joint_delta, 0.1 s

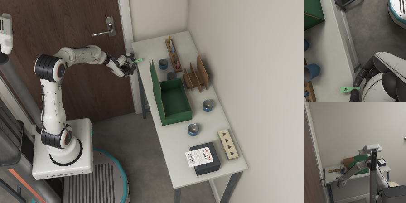R joints -65 17 119 -77 38 -116, 466 489 21, 79 56 -25, 1 -42 -91, 0, tips 24 52 155, 27 77 157, 9 62 94, -14 59 84, -30 58 76. Torso joints 432. Base. Camera 470 -794 1541, 3 55 -84, 99 -12 -4

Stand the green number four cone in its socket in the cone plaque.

R500497496516505499500t501504498i501496498m500500500r500500500l500500501 B500500500
